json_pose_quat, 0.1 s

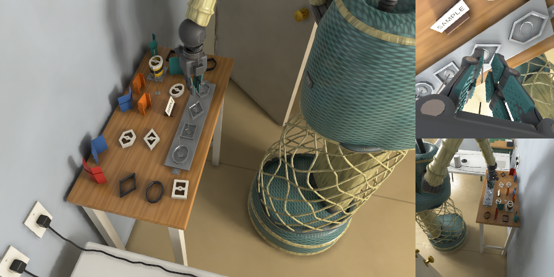R 573 -114 969, 0 0 -100, -94 -34 0, 15. Base. Camera 663 744 1811, -10 -59 -80, -99 15 1
{"arm": {"position": [0.573, -0.114, 0.969], "rotation": [0.000, -0.817, 0.576, 0.000], "gripper": 0.015}, "base": [0.000, 0.000, 0.000]}

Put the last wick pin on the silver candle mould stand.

{"arm": {"position": [0.573, -0.114, 0.972]}}
